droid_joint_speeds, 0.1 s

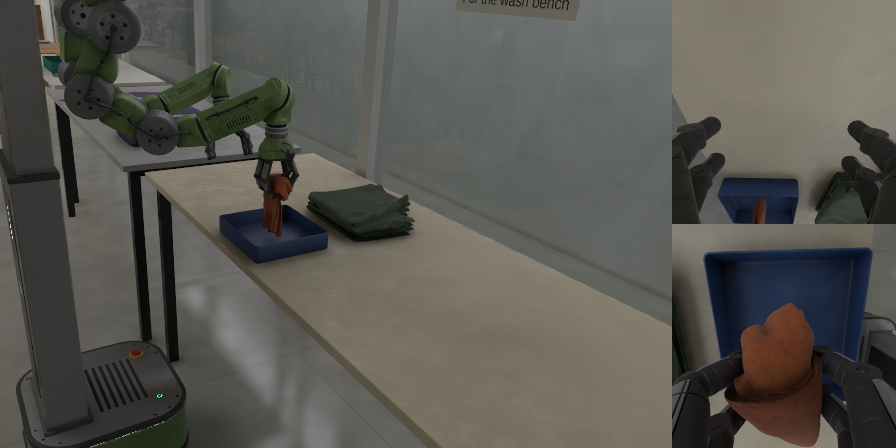R joints 18 -24 70 68 119 150 -79, 438 -311 946, 1 0 -100, -100 0 -1, 20, tips 18 -21 146, 18 15 146, -18 15 147, -18 -14 147. L joints 0 -5 44 76 141 149 -52, 493 114 934, 0 -34 -94, 100 0 0, 112, tips 18 64 146, 18 -64 147, -18 -64 147, -18 64 147. Torso joints 766. Base. Camera -266 -1621 1459, 53 76 -38, 83 -55 6

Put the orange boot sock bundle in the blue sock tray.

[0.03, -0.10, -0.02, 0.08, 0.01, -0.04, 0.00, 0.85, 0.000, 0.000, 0.000, 0.000, 0.000, 0.000, 0.000, 0.000, 0.000, 0.000, 0.000, 0.000, 0.00, 0.00, 0.00, 0.00, 0.00, 0.00, 0.00, 0.11, 0.000, 0.000, 0.000, 0.000, 0.000, 0.000, 0.000, 0.000, 0.000, 0.000, 0.000, 0.000, 0.000, 0.000, 0.000, 0.00]
